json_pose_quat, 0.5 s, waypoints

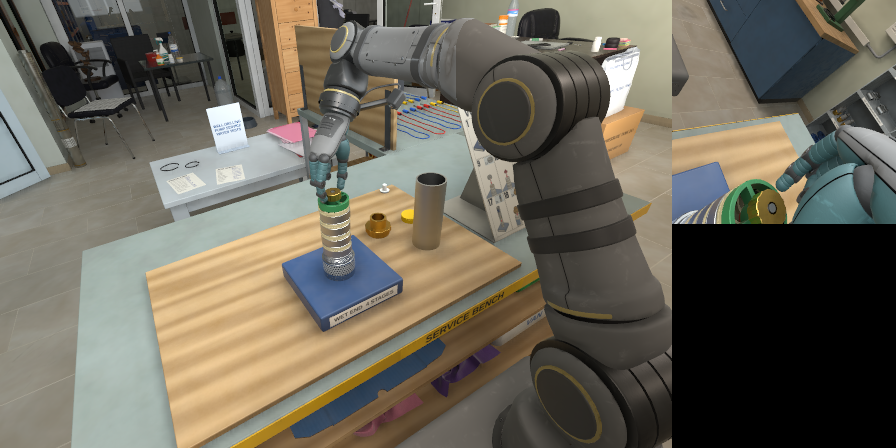R 460 68 1000, 0 0 -100, -44 90 0, 21, tips 12 16 105, 13 63 105, 5 37 62. Base. Camera 7 295 1273, 74 -37 -56, -49 -87 -7
{"arm": {"position": [0.460, 0.068, 1.000], "rotation": [0.001, 0.223, -0.975, 0.001], "gripper": 0.021, "thumb": [0.012, 0.016, 0.105], "index": [0.013, 0.063, 0.105], "middle": [0.005, 0.037, 0.062]}, "base": [0.000, 0.000, 0.000]}

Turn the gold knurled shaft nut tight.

{"arm": {"position": [0.461, 0.068, 0.998], "rotation": [0.001, 0.140, -0.990, 0.001], "gripper": 0.013, "thumb": [0.012, 0.019, 0.105], "index": [0.013, 0.055, 0.105]}}
